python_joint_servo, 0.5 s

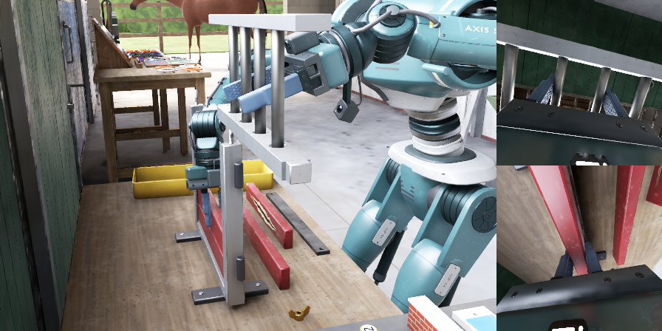R joints 73 9 -97 66 86 -63 -32, 508 31 105, 0 23 -97, -100 1 0, 22. L joints 91 89 -85 115 50 -35 45, 548 428 444, 94 -1 -34, 1 100 1, 79. Torso joints 406. Base. Camera 705 1036 552, -25 -92 -30, -96 27 -1
right.servo_j([1.281, 0.157, -1.694, 1.159, 1.494, -1.104, -0.556])
right.gripper.move(0.022)
left.servo_j([1.594, 1.561, -1.480, 1.999, 0.875, -0.617, 0.786])
left.gripper.move(0.079)
torso.move(0.406)
base.move(0.000, 0.000, 0.000)

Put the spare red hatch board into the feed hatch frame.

right.servo_j([1.277, 0.159, -1.696, 1.164, 1.491, -1.101, -0.562])
right.gripper.move(0.032)
left.servo_j([1.597, 1.564, -1.475, 2.005, 0.878, -0.623, 0.784])
left.gripper.move(0.040)
